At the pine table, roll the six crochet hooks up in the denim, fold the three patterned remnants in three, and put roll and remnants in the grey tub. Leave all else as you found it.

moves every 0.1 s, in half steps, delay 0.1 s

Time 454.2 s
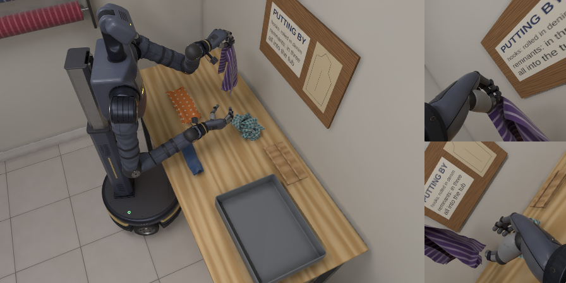C552 R514807541532490594595500468050t515514625i521579625m504580625r487580622l472582610e408827464 L521743586555566551452575455000t515454622i523443625m504446624r488449622l473447609e468790601

hold
hold
hold
hold
hold
hold
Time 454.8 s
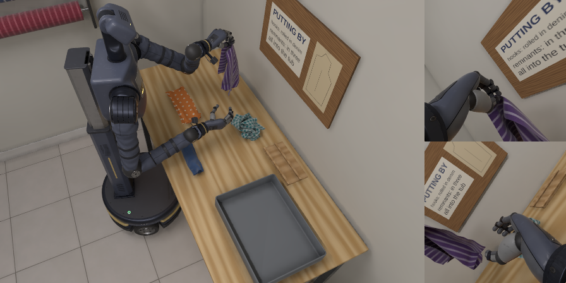C552 R514807541532490594595500468050t515514625i521579625m504580625r487580622l472582610e408827464 L521743586555566551452575455000t515454622i523443625m504446624r488449622l473447609e468790601

hold
hold
hold
hold
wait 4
R510502509502494499500t500502500i500498500m500499500r500498500
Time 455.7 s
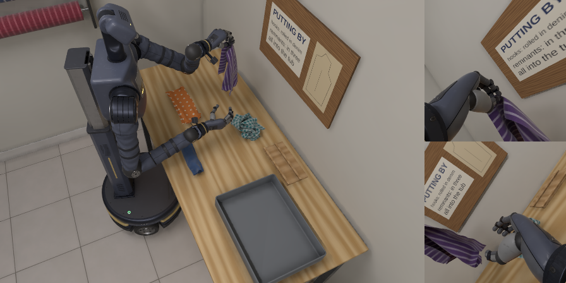C552 R514807541532490594595500468050t515514625i521579625m504580625r487580622l472582610e408827464 L521743586555566551452575455000t515454622i523443625m504446624r488449622l473447609e468790601

R518504518502486499500t500504500r500497500l500497500
R529506529502476499500t501511499i500495500m500497500
R536510535502470499500t500503500i500498500m500499500
R536510535500468500500t500498500m500498500
R529508533501470502500i500501500
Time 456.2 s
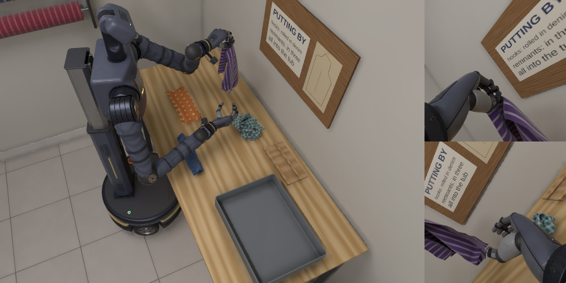C552 R521809549510488599599500490041t515520624i521575625m504577625r487577622l472579610e436819449 L521743586555566551452575455000t515454622i523443625m504446624r488449622l473447609e468790601

R521504530501476502500
R512502530500484500500
R506500530
R501498534
R499496535
